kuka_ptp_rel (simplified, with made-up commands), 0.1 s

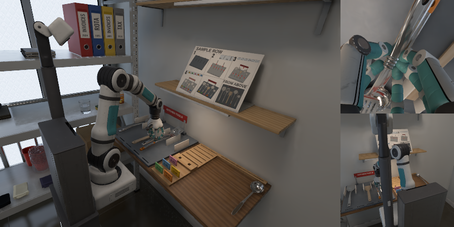R joints -20 8 120 0 51 -40, 471 154 79, 3 1 -100, 49 87 2, 13, tips 0 -25 146, 11 0 147, 2 5 145, -7 11 145, -27 -9 146. Torso joints 609. Base. Camera -200 -707 748, 62 67 -41, 75 -66 6

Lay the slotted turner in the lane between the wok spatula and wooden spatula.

PTP_REL {A1 -2.35, A2 1.26, A3 -1.59, A4 -0.11, A5 0.33, A6 2.42}
GRIP(0.0)
